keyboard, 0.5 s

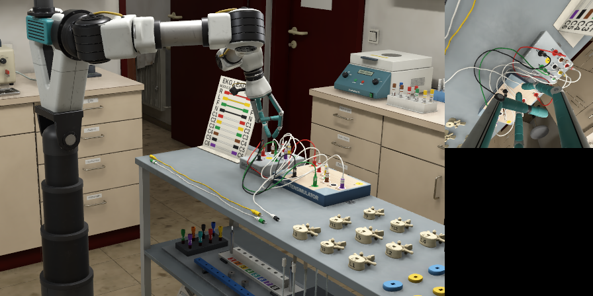R 163 602 2184, 27 96 11, 71 -27 65, 41, tips 0 53 154, 11 7 199, -12 7 199. Base. Camera 763, 0 28 96, 100 -2 0

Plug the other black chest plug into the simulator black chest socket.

> a8 f10 s97 k14 q22 j13 x1
